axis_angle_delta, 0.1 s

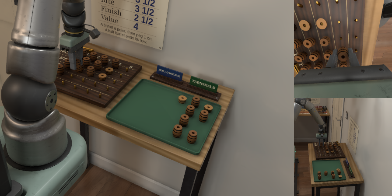R 415 163 954, 0 0 -100, -100 -4 0, 28. Base. Camera -352 -443 1526, 75 31 -59, 44 -89 9

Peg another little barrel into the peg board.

position: 0.4 2.4 -0.6; rotation: 0.90 -0.42 -0.12 0.2; gripper: 1.8
base: 0.0 0.0 0.0
